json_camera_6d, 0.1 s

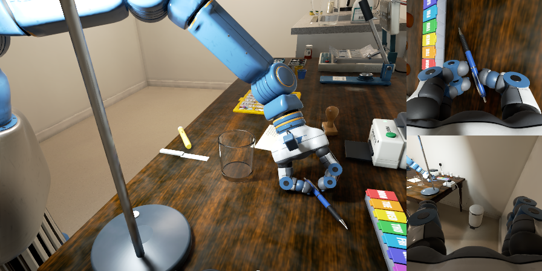R -709 149 0, 100 3 -9, -9 44 -89, 115, tips 0 -72 116, 15 70 117, -15 70 117. L 216 96 503, 32 93 -18, -85 36 37, 12, tips 0 18 107, 15 -17 110, -15 -17 110. Camera 354, -8 -88 -46
{"right": {"position": [-0.709, 0.149, 0.000], "rotation": [-0.012, -0.898, -0.439, -0.094, 0.439, -0.894], "gripper": 0.115, "thumb": [0.000, -0.072, 0.116], "index": [0.015, 0.070, 0.117], "middle": [-0.015, 0.070, 0.117]}, "left": {"position": [0.216, 0.096, 0.503], "rotation": [-0.412, -0.037, -0.911, -0.854, 0.364, 0.372], "gripper": 0.012, "thumb": [0.000, 0.018, 0.107], "index": [0.015, -0.017, 0.110], "middle": [-0.015, -0.017, 0.110]}}

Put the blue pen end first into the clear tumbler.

{"right": {"position": [-0.709, 0.149, 0.000], "rotation": [-0.012, -0.898, -0.439, -0.094, 0.438, -0.894], "gripper": 0.115, "thumb": [0.000, -0.072, 0.116], "index": [0.015, 0.070, 0.117], "middle": [-0.015, 0.070, 0.117]}, "left": {"position": [0.217, 0.100, 0.505], "rotation": [-0.411, -0.036, -0.911, -0.854, 0.364, 0.371], "gripper": 0.004, "thumb": [0.000, 0.014, 0.108], "index": [0.015, -0.011, 0.111], "middle": [-0.015, -0.011, 0.111]}}
